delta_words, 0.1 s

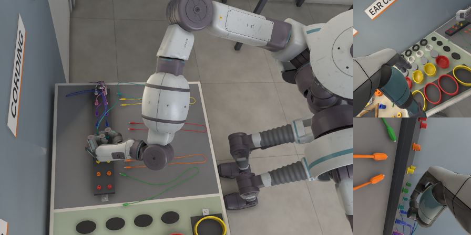R -86 1017 445, -50 38 78, -85 -1 -53, 0, tips 24 47 133, 27 68 136, 9 56 79. L 377 815 -39, 0 100 0, 99 0 11, 119, tips 21 14 152, 30 -130 154, 6 -130 154. Base. Camera 1068, 17 87 46, 98 -19 0

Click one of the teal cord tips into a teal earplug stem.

R down 1 open 1t504521487i504480487m500500502 L right 0 B500500500
